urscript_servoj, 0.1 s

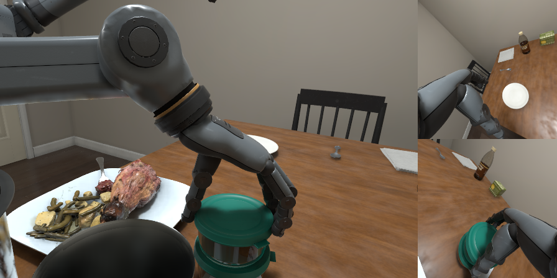R joints -5 79 6 100 63 -58 26, 547 -563 99, 3 -1 -100, 97 -25 3, 96, tips 15 -11 122, 29 101 125, 6 102 124, -17 94 121. L joints 118 32 -67 54 -100 92 -133, 602 -73 433, 0 0 -100, -100 0 0, 96, tips 17 13 122, 29 -106 123, 6 -107 125, -18 -107 121. Torso joints 522. Camera 422 -839 294, 29 91 -31, 96 -29 4
servoj([-0.0796, 1.3725, 0.1012, 1.7473, 1.0995, -1.0068, 0.4621]) # right
rq_move(1) # right
set_thumb([0.015, -0.011, 0.122]) # right
set_index([0.029, 0.101, 0.125]) # right
set_middle([0.006, 0.102, 0.124]) # right
set_ring([-0.017, 0.094, 0.121]) # right
servoj([2.0571, 0.5525, -1.1612, 0.9379, -1.7385, 1.6109, -2.3201]) # left
rq_move(0) # left
set_thumb([0.017, 0.013, 0.122]) # left
set_index([0.029, -0.106, 0.123]) # left
set_middle([0.006, -0.107, 0.125]) # left
set_ring([-0.018, -0.107, 0.121]) # left
set_torso([0.522])

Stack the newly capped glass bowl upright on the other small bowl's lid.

servoj([-0.0773, 1.3723, 0.0989, 1.7454, 1.1004, -1.0071, 0.4611]) # right
rq_move(0) # right
set_thumb([0.015, -0.011, 0.123]) # right
set_index([0.028, 0.101, 0.125]) # right
set_middle([0.006, 0.103, 0.124]) # right
set_ring([-0.017, 0.095, 0.121]) # right
servoj([2.0571, 0.5519, -1.1614, 0.9370, -1.7385, 1.6106, -2.3205]) # left
